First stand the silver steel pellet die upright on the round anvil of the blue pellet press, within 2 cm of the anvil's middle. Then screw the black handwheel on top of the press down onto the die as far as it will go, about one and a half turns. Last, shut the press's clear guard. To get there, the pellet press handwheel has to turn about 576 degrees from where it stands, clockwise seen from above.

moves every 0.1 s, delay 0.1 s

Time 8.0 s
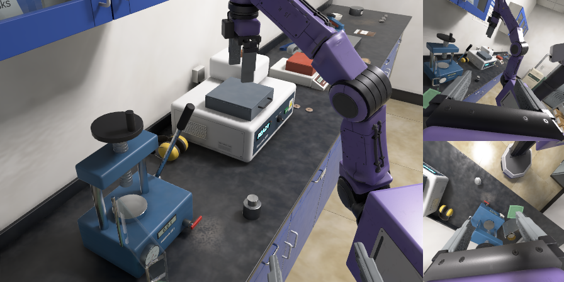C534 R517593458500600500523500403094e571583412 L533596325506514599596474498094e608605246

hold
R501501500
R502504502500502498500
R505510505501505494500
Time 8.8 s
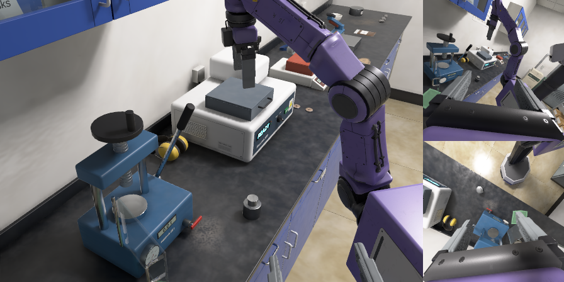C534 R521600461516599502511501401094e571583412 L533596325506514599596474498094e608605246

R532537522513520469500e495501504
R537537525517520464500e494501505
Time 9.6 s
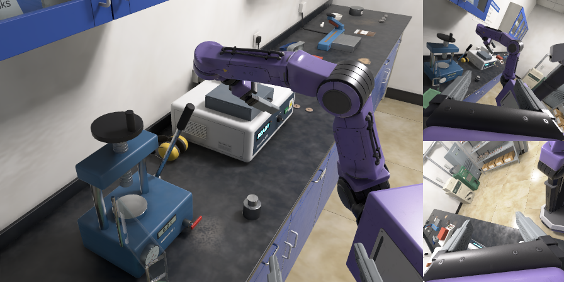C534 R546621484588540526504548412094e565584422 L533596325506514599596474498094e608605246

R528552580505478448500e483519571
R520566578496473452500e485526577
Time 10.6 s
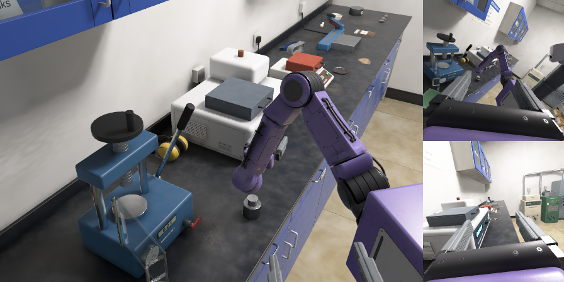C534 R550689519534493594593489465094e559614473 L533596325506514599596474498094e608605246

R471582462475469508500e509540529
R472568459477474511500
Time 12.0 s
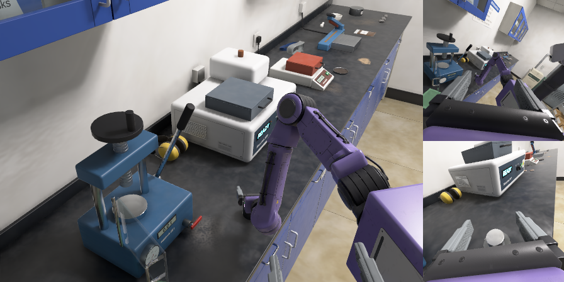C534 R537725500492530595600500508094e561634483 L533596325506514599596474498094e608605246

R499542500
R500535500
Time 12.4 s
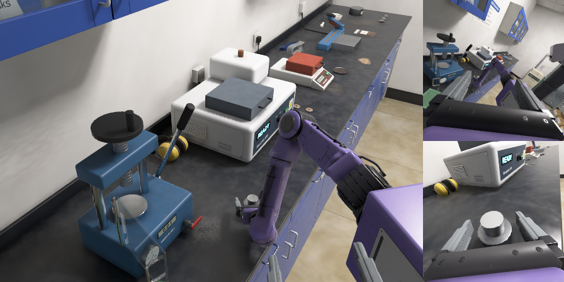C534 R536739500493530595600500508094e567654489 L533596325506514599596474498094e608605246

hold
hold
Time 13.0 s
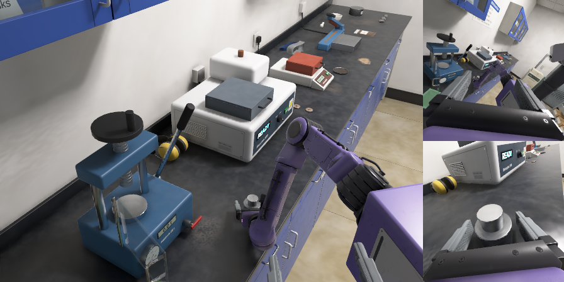C534 R536741500492531595600500508088e571658490 L533596325506514599596474498094e608605246

R500500500500500500460
R500500500500500500460
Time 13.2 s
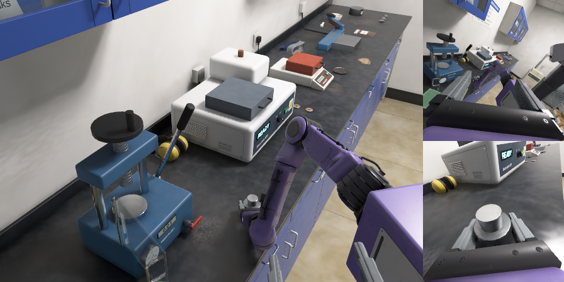C534 R536741500492531595600500508067e571657490 L533596325506514599596474498094e608605246

R500500500500500500490
R500500500500500500490
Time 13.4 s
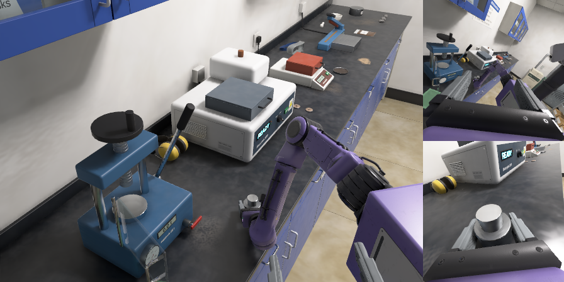C534 R536741500492531595600500508067e571658490 L533596325506514599596474498094e608605246

R500500500500500500490
hold
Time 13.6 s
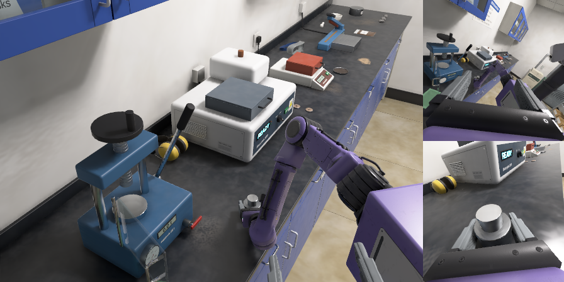C534 R536741500492531595600500508067e571657490 L533596325506514599596474498094e608605246

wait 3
R499489499e480477494 Le501500500
R498477498500499500500
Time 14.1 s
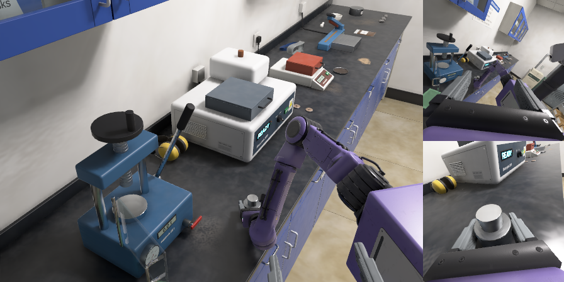C534 R536741500492531595600500508067e571657490 L533596325506514599596474498094e608605246

R492460494500497500500
R485450488501496500500
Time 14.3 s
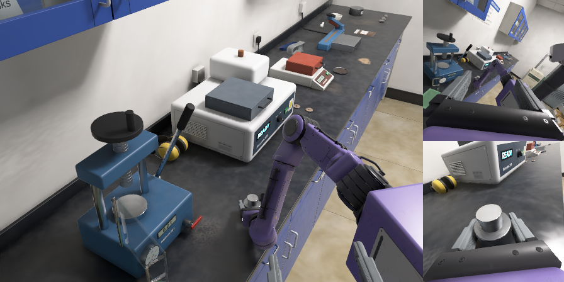C534 R535738500491532594600500509067e563648487 L533596326506514599596474498094e608605246

R473447477501492500500
R462454468502489500500
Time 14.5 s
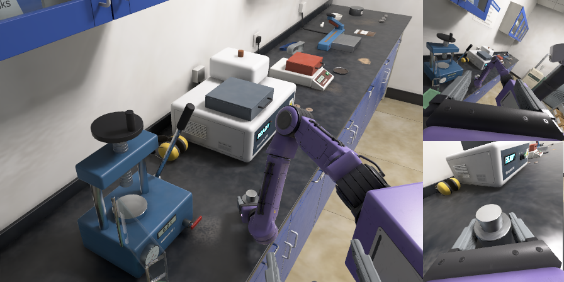C534 R533731498489532594599500512067e560640484 L532596326506514599596473498094e608605246

R451463461501485500500
R445471457501483501500
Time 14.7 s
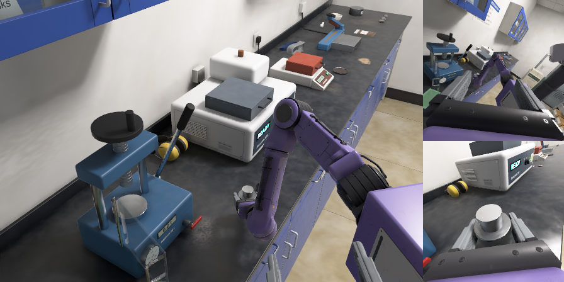C534 R527724493483532593598500518067e557636482 L533596325506514599596474498094e608605246

R442475455501482501500
R442477453501481501500
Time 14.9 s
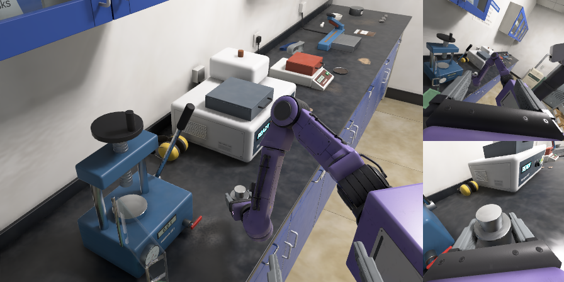C534 R518720487475531592596500527067e554634480 L533596326506514599596474498094e608605246

R442476452500481501500
R442476451500481500500
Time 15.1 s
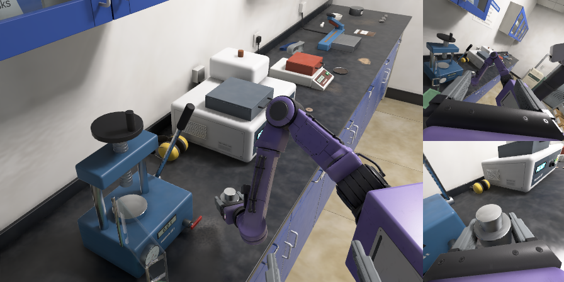C534 R511717481468531590594500534067e552634478 L532596326506514599596473498094e608605246

R442476452500481500500
R442476452500481501500
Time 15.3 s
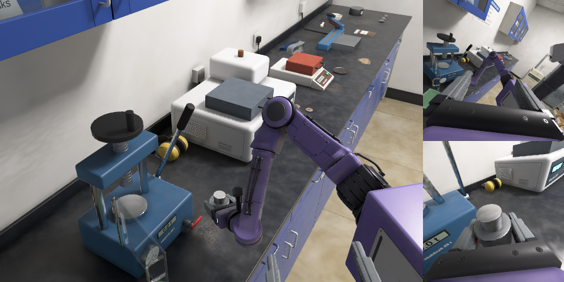C534 R500713472457531585589500545067e547633474 L533596325506514599596474498094e608605246

R442476452500481501500
R442475451500481501500
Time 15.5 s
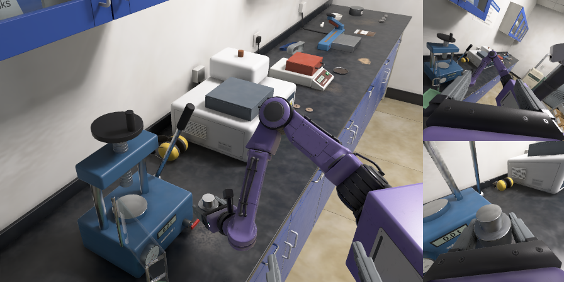C534 R490710465449532580584500554067e544632472 L533596326506514599596474498094e608605246

R442475452500482501500
R441475456500482501500
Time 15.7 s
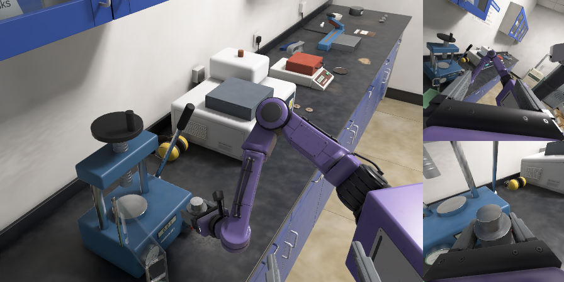C534 R481707457441532574578499562067e542631469 L532596326506514599596474498094e608605246

R440478467500484501500
R441482480500486501500
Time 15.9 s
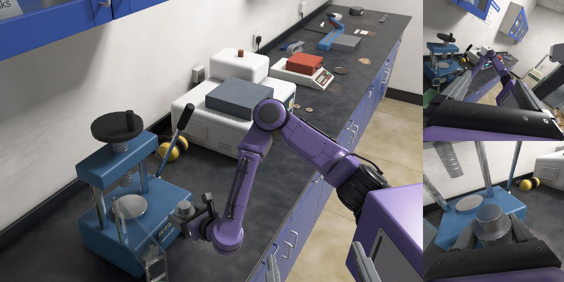C534 R472704450434532568572500569067e540631467 L533596325506514599596474498094e608605246

R451487495500490501500
R464491504
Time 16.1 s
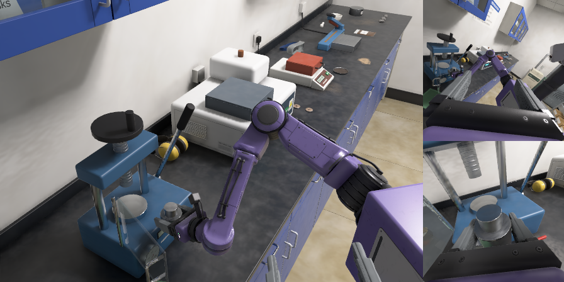C534 R462702447429532563567500574067e539633466 L532596325506514599596474498094e608605246

R479493506
hold
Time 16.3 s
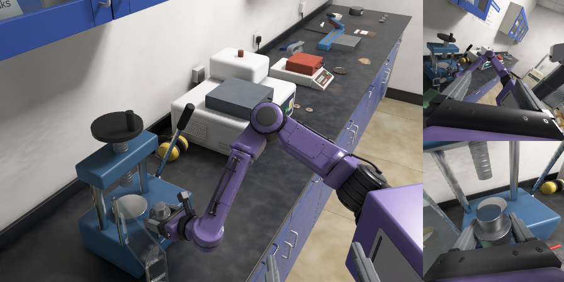C534 R456702449428532561564500576067e539634467 L532596325506514599596473498094e608605246

hold
R501494499
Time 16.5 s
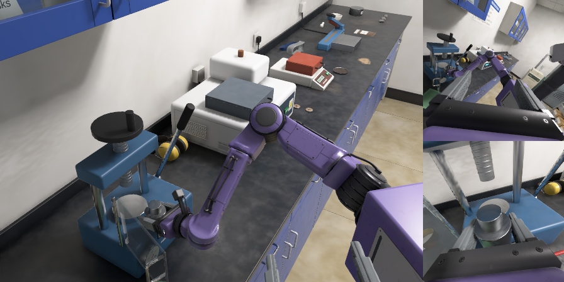C534 R455702449427532561564500577067e539634467 L532596326506514599596473498094e608605246

hold
hold
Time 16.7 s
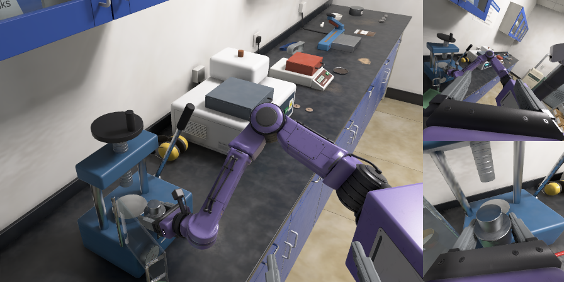C534 R454702449427532561564500577067e539634467 L532596325506514599596474498094e608605246

hold
hold
R503494498
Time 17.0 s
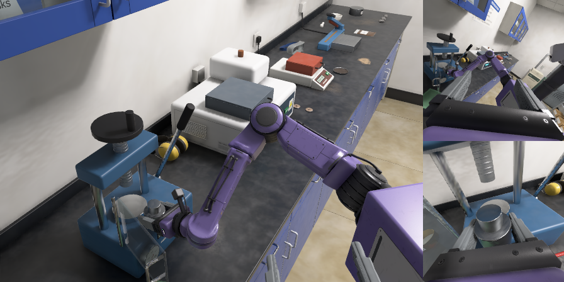C534 R454702449427532561564500577067e539634467 L532596326506514599596473498094e608605246

hold
hold
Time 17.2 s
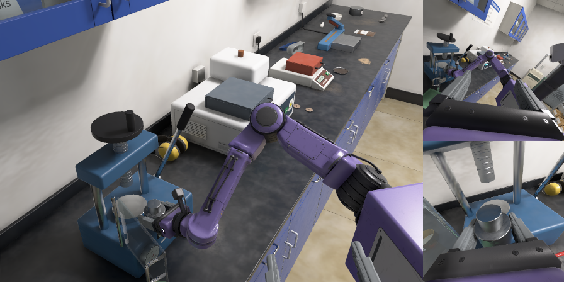C534 R455701449427532561564500577067e539634467 L532596325506514599596473498094e608605246

hold
hold
R494497506
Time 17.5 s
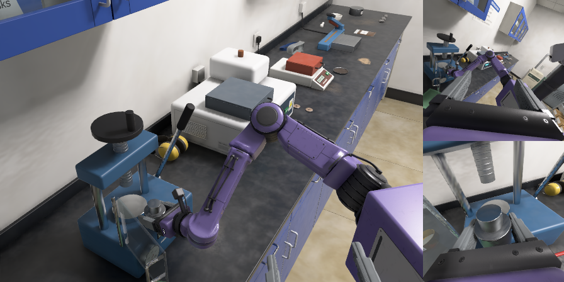C534 R455701449427532561564500577067e539634467 L532596325506514599596474498094e608605246

R485497513
R474497522
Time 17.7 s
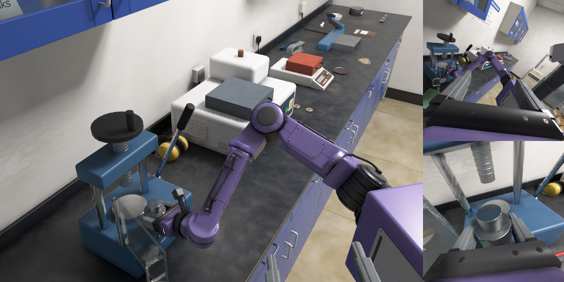C534 R454701450427532561564500577067e539634467 L532596325506514599596474498094e608605246

R468496528
R465496531
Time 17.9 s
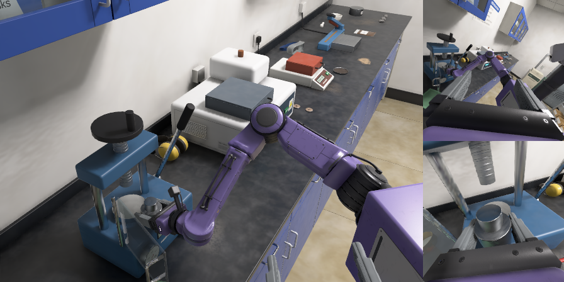C534 R449701454427532561564500577067e539636467 L533596325506514599596474498094e608605246

R465496531
R466495529
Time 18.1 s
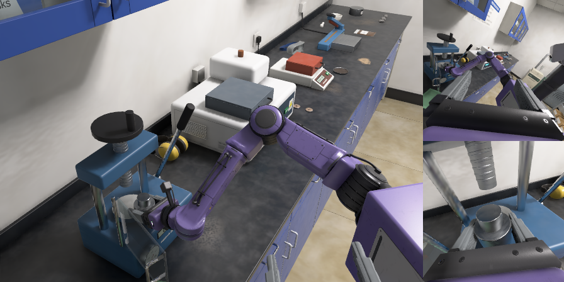C534 R443702459427532561564500577067e538637468 L532596326506514599596473498094e608605246

R468495527
R476498521
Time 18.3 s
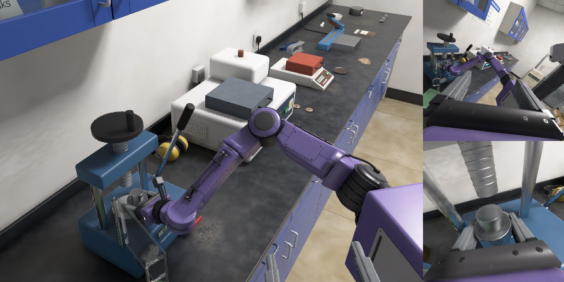C534 R437702464427532561564500577067e537639467 L532596326506514599596473498094e608605246

R485502513
R494502506
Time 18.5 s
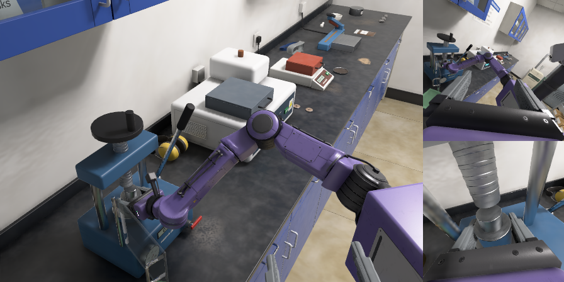C534 R433702468427532561564500577067e536640466 L532596326506514599596473498094e608605246

hold
R501498499
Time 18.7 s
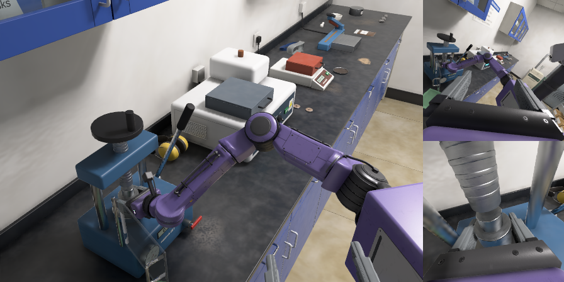C534 R431703469427531561564500577067e536641466 L532596326506514599596473498094e608605246

R501500500501500500527
hold
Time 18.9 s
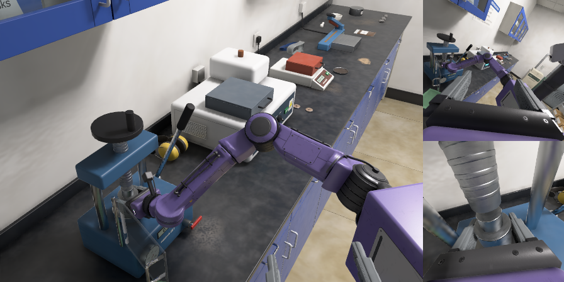C534 R431703469427531561564500577067e536641465 L533596325506514599596474498094e608605246

hold
hold
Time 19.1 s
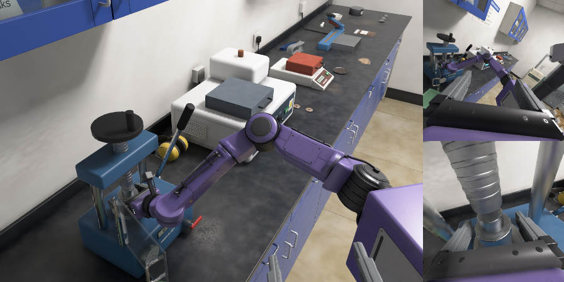C534 R431703469427531561564500577094e536641465 L533596325506514599596474498094e608605246

hold
R500501500
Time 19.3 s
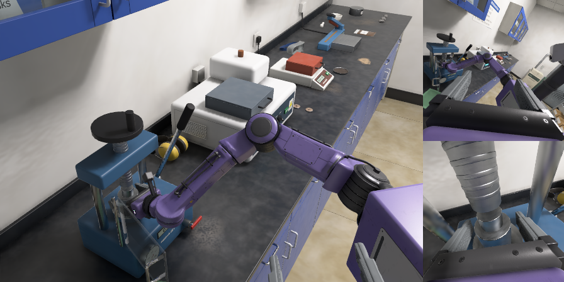C534 R431703469427531561564500577094e536641465 L533596325506514599596474498094e608605246

hold
hold
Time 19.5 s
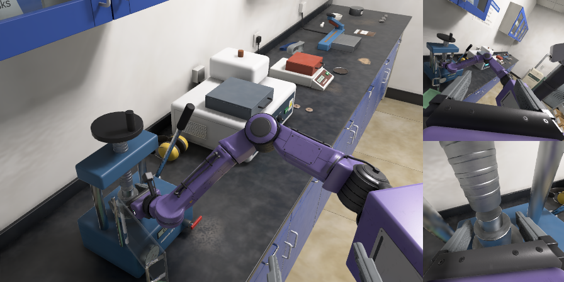C534 R431703469427531561564500577094e536641465 L533596325506514599596474498094e608605246

hold
hold
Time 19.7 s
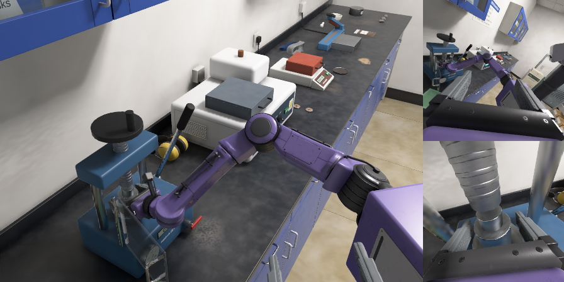C534 R431703469427531561564500577094e536641465 L533596325506514599596474498094e608605246

hold
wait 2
R499500501
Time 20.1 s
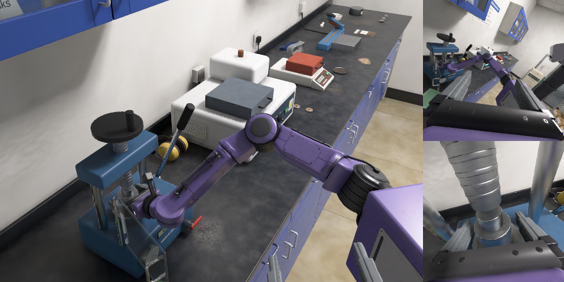C534 R431703469427531561564500577094e536641465 L533596325506514599596474498094e608605246

hold
hold
hold
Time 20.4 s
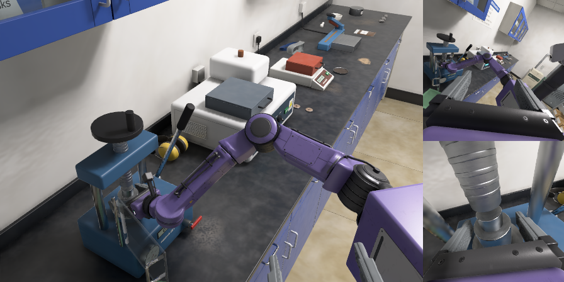C534 R431703469427531561564500577094e535641465 L533596325506514599596474498094e608605246

hold
R509499492
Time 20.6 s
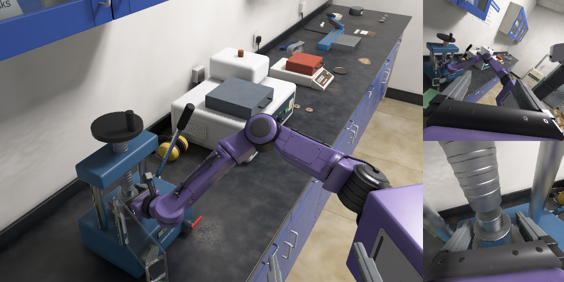C534 R431704469427531561564500577094e535641465 L533596325506514599596474498094e608605246

R519499484
R533498473
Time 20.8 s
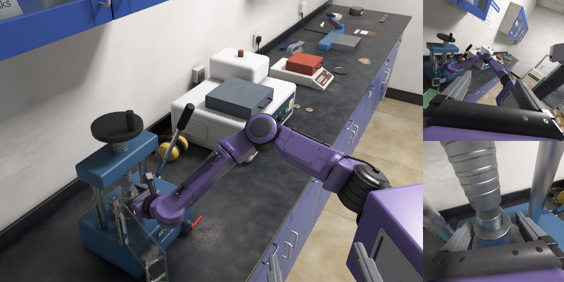C534 R433703467427531561564500577094e536641466 L533596325506514599596474498094e608605246

R542496466
R547489461499499499500
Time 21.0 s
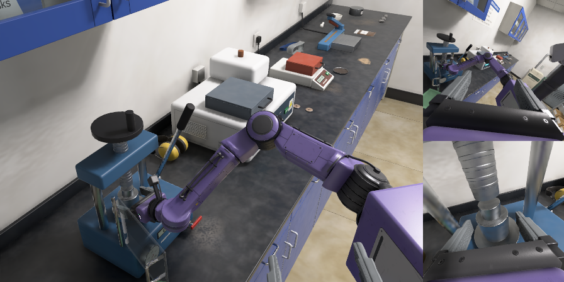C534 R439703462427531561564500577094e538639467 L533596325506514599596474498094e608605246

R547479461499498498500
R542465468498496497500
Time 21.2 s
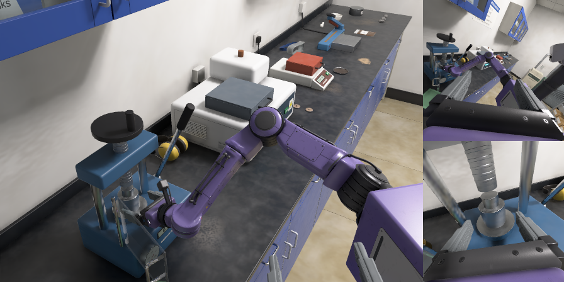C534 R447701456426532560563500578094e540636468 L533596325506514599596474498094e608605246

R534452477497495495500
R523441488496494494500
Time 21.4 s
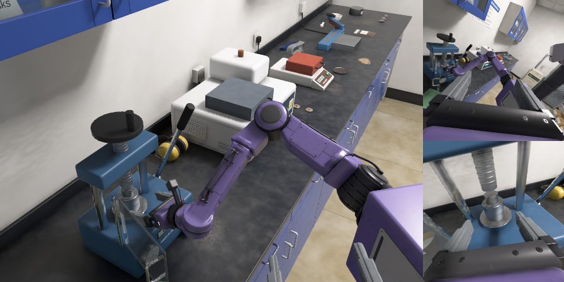C534 R452696452426533558561500579094e542634470 L533596325506514599596474498094e608605246

R514435496496493493468
R507432501496492493500
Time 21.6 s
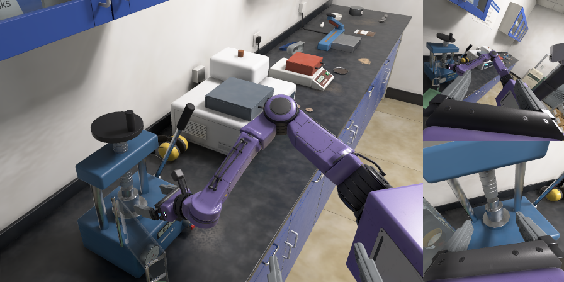C534 R456684450425538554558499581094e551632477 L533596325506514599596474498094e608605246

R504430503496492493500
R503430504496491493500e526512518
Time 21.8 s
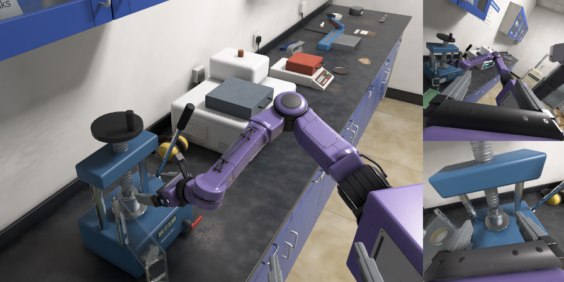C534 R457676450424541551555499583094e554632479 L533596325506514599596474498094e608605246

R503429504496491493500e518514513
R503430505496491493500e512511509
